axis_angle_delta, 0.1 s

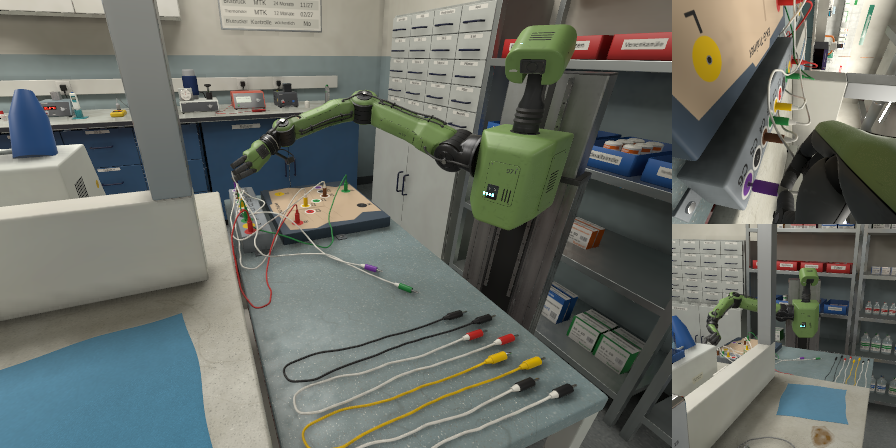R 593 -580 82, 71 -46 -53, 58 81 7, 0, tips 16 38 107, 19 53 108, 7 45 63, -10 43 55. Base. Camera 1006 328 411, -60 -66 -45, -74 67 1

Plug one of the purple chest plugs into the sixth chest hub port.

position: 0.0 0.1 -0.2; rotation: 0.77 0.38 0.52 0.1; thumb: 0.3 1.5 -0.9; index: 0.3 -1.4 -0.9; middle: 0.0 0.0 0.0; ring: 0.0 0.0 0.0
base: 0.0 0.0 0.0
